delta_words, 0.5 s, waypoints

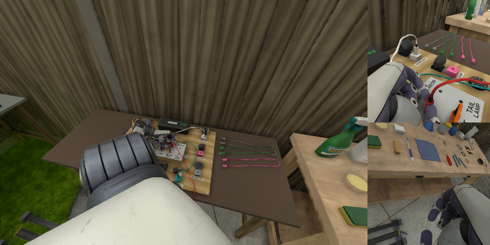R 538 356 -305, 0 100 -1, 85 0 52, 6, tips 18 32 106, 18 62 108, 7 44 74, -10 40 66, -22 39 59. L -71 696 524, 51 68 -53, -81 16 -57, 1, tips 20 -35 107, 19 -58 109, 6 -45 63, -11 -43 56, -22 -42 51. Base. Head 58 43. Camera 1559, 0 69 73, 100 0 0

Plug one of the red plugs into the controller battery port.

R near 1 open 1t500500500i500500500m500500500r500500500l500500500 L left 11 up 14 away 9 tipaway 0 open 6t498504499i499495498m500501510r500503509l501503508 B500500500 E499500
